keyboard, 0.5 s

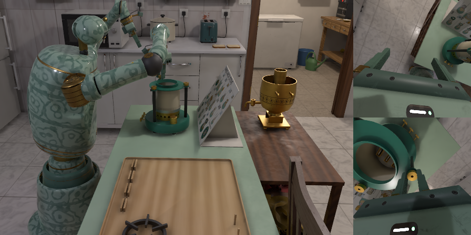R -77 468 1564, 0 100 0, -74 0 67, 25. L -213 360 1836, 42 91 8, 18 0 -98, 110. Base. Camera 705, 0 41 91, 100 -1 0

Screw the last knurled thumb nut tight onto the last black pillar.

R> e57 x25
